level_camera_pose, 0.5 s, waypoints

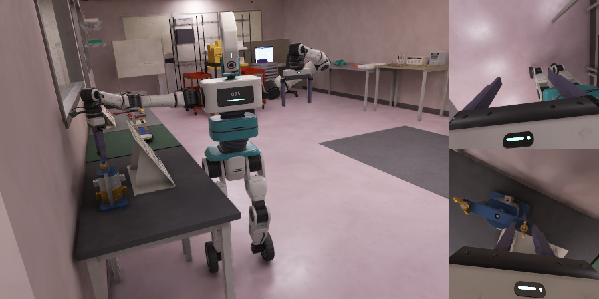R -581 435 1368, 0 100 0, -58 0 81, 44. L 345 325 1646, 0 100 0, -97 0 -23, 128. Base. Camera 1498, -2 32 95, 100 7 0
R355609592500600500442500581044 L586581662500600500403500477128 B500500500

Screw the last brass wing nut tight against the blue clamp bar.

R358608592500600500442500581047 B499500500
